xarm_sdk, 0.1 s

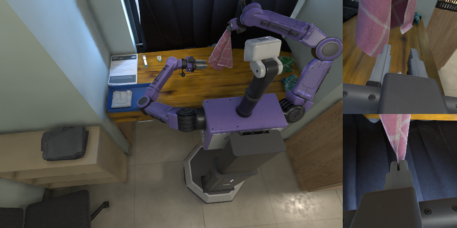R 550 -47 436, 59 17 -79, -28 96 0, 2. L 526 72 194, 0 -99 -15, -100 0 0, 29. Base. Camera -342 318 1179, 47 0 -88, -8 -100 -4
right.set_servo_cartesian([550.0, -46.6, 435.5, -179.9, 37.9, -163.6])
right.set_gripper_position(16)
left.set_servo_cartesian([525.9, 72.5, 193.8, 179.6, -81.1, -89.8])
left.set_gripper_position(261)
base.move(0.0, 0.0, 0.0)

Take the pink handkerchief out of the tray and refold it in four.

right.set_servo_cartesian([549.9, -47.2, 435.6, -180.0, 37.9, -163.5])
right.set_gripper_position(0)
left.set_servo_cartesian([524.0, 43.2, 194.3, 178.5, -82.7, -88.6])
base.move(0.2, 0.0, 0.0)
